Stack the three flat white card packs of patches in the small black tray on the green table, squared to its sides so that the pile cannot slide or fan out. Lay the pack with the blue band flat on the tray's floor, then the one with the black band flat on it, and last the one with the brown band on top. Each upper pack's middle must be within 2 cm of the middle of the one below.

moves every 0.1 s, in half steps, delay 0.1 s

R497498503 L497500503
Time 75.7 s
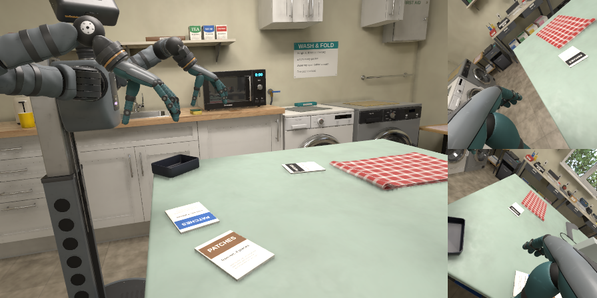C514 R451521422500600500598500522096t515488623i521606624m504606625r487607622l472604602e367490394 L482520509500600500402500479096t515512623i521394624m504394625r487393622l472396602e433467567

Rm500498500
R497500500i498500500m500481499r500489501l500498501
R497500500i496500500m500456485r500458494l502476507 L497498500
Ri495500500m502446462r502437467l506446496 L497498500
Rm502461457r503451448l507440468
Ri498500500m502484471l505464455
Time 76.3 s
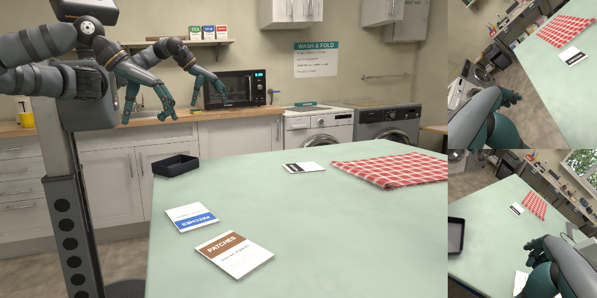C514 R451521422500600500598500522080t515488623i517606624m504559607r488560612l474574609e367490394 L482520509500600500402500479096t515512623i521394624m504394625r487393622l472396602e433467567

Rl501491466
Rm500499494l500501485
Ri500499500m500500495r500501495l500501494
R503510494500498500500t500506501i500494501
R512526484500494500500t500511501i500489501
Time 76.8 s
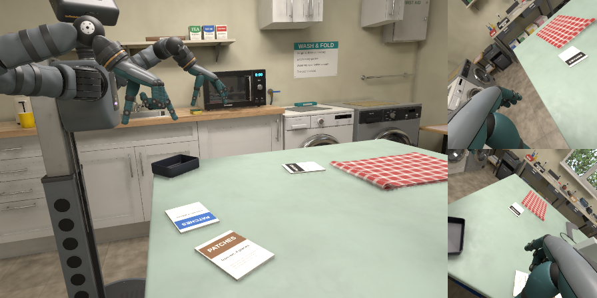C514 R451521422500600500598500522071t515488623i515605624m506543576r490539569l479539561e367490394 L482520509500600500402500479096t515512623i521394624m504394625r487393622l472396602e433467567

R525544471500492500500t500512501
R531560461499488501500t500506500i500493500
R534568455499486501500t500505500i500495500
R535570454499486499500t500505501i500494501
R534572455499486499500t500513500i500487500m500500497r500500498l500500498
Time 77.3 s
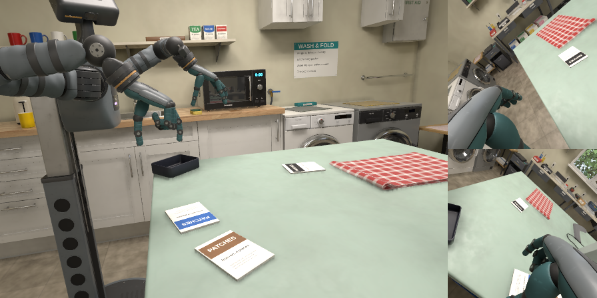C514 R458535413498600500595502531051t515501624i515591625m506544574r490540566l479539560e372492391 L483520509500600500402500478096t515512623i521394624m504394625r487393622l472396602e433467567

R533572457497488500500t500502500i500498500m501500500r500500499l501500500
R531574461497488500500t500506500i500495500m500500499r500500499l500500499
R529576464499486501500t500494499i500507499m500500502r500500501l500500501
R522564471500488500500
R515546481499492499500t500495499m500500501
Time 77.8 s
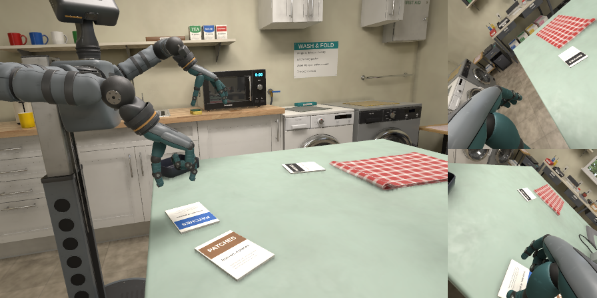C514 R468556401497600499590503543040t515509625i515584625m506544573r490540565l479539559e383495387 L482520509500600500402500478096t515512623i521394624m504394625r487393622l472396602e433467567

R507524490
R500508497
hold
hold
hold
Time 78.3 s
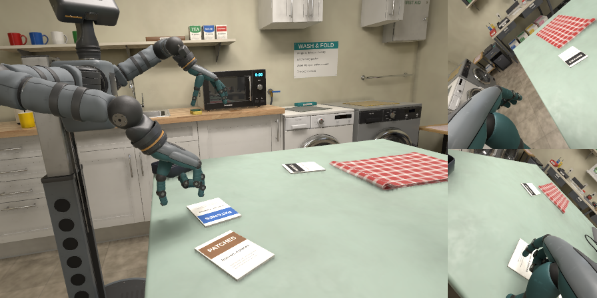C514 R470563398498600499589503546048t515504624i515590624m506544574r490540566l479539559e387497387 L482520509500600500402500478096t515512623i521394624m504394625r487393622l472396602e433467568

R499498501
R503498503
R516498509500498500500
R532500516
R546500521
